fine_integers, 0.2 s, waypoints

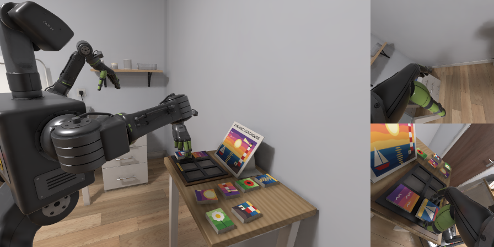R 532 -136 40, 0 -1 -100, -55 -83 0, 51, tips 15 13 124, 24 78 126, 7 78 125, -10 42 56, -22 42 51. L 476 350 306, 0 0 -100, -100 0 0, 96, tips 15 12 123, 21 -106 124, 4 -106 125, -13 -107 122, -28 -104 102. Base. Camera -131 -610 447, 78 55 -30, 59 -81 3
53219,-13591,4019,30036,-9053,39,5050,1500,1250,12441,2389,7814,12561,668,7787,12511,-1003,4223,5615,-2180,4181,5059,47562,35006,30551,22199,-22192,7,9600,1504,1197,12309,2111,-10565,12424,398,-10619,12530,-1256,-10691,12154,-2816,-10437,10222,0,0,0

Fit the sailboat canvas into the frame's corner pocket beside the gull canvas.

53261,-13765,4021,30043,-9048,39,3600,1522,2448,12332,2337,7194,12506,644,7151,12388,-1050,4169,5682,-2144,4183,5052,47564,34994,30562,22209,-22203,8,9600,1504,1197,12309,2112,-10565,12424,398,-10618,12530,-1256,-10691,12154,-2816,-10437,10222,6,7,2
